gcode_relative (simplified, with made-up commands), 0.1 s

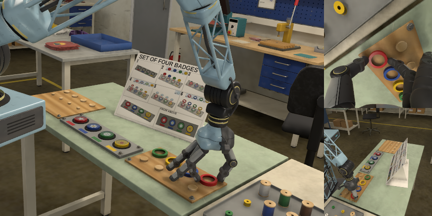R 527 -455 24, 0 1 -100, -61 80 0, 52, tips 0 -38 176, 30 121 160, 0 37 179, -30 122 159. Camera -482 -787 615, 83 43 -34, 49 -87 9

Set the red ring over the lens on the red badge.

G91 G1 X0.0 Y0.0 Z1.2 A0.0 B0.0 C0.0 S37.1
M100 (index) 0.0 -2.1 1.6
M100 (ring) 0.0 -2.1 1.6
